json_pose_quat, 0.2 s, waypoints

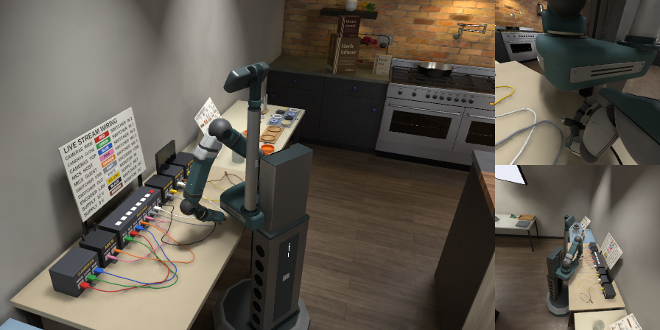R 112 231 892, 45 -35 -82, -68 -73 -6, 2, tips 18 33 107, 21 55 109, 7 44 63. Base. Camera -1132 1162 2043, 65 -59 -48, -66 -75 3
{"arm": {"position": [0.112, 0.231, 0.892], "rotation": [0.081, 0.885, -0.359, 0.287], "gripper": 0.002, "thumb": [0.018, 0.033, 0.107], "index": [0.021, 0.055, 0.109], "middle": [0.007, 0.044, 0.063]}, "base": [0.000, 0.000, 0.000]}

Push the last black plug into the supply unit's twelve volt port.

{"arm": {"position": [0.141, 0.229, 0.915], "rotation": [0.067, 0.798, -0.496, 0.336], "gripper": 0.000, "thumb": [0.018, 0.039, 0.102], "index": [0.021, 0.043, 0.101], "middle": [0.007, 0.045, 0.062]}}
